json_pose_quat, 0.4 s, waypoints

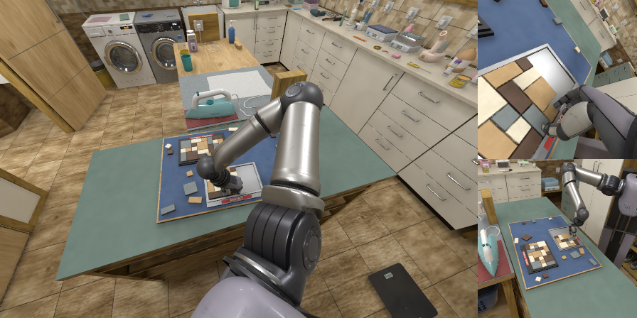R 286 -301 40, 15 15 -98, -68 -70 -21, 20, tips 13 17 104, 13 62 105, 5 37 62, -8 34 55. Base. Head -57 52. Camera 91 -65 633, 34 -51 -79, -84 -55 0
{"arm": {"position": [0.286, -0.301, 0.040], "rotation": [0.096, -0.921, 0.376, -0.040], "gripper": 0.020, "thumb": [0.013, 0.017, 0.104], "index": [0.013, 0.062, 0.105], "middle": [0.005, 0.037, 0.062], "ring": [-0.008, 0.034, 0.055]}, "base": [0.000, 0.000, 0.000], "head": [-0.990, 0.910]}

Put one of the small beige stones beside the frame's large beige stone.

{"arm": {"position": [0.283, -0.306, 0.054], "rotation": [0.097, -0.921, 0.375, -0.040], "gripper": 0.019, "thumb": [0.012, 0.018, 0.104], "ring": [-0.008, 0.033, 0.055]}, "base": [0.000, 0.000, 0.001]}
